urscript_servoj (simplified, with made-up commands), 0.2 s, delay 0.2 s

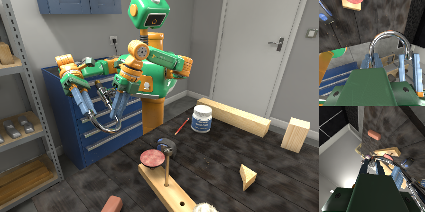R joints 89 29 -59 75 -91 57 -50, 547 -10 203, 55 69 -47, -78 22 -59, 21. L joints 111 16 -82 57 105 -91 105, 470 36 158, 20 -32 -93, 83 -45 34, 15. Torso joints 705. Camera 971 314 473, -87 -22 -45, -25 97 1
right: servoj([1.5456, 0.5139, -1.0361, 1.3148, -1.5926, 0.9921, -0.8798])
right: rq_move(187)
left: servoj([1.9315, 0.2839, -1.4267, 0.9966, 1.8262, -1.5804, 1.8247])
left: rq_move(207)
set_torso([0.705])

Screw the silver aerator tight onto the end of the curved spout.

right: servoj([1.5448, 0.5055, -1.0256, 1.3002, -1.5851, 1.0047, 0.0165])
right: rq_move(195)
left: servoj([1.9320, 0.2755, -1.4260, 0.9809, 1.8317, -1.5888, 1.8174])
left: rq_move(255)
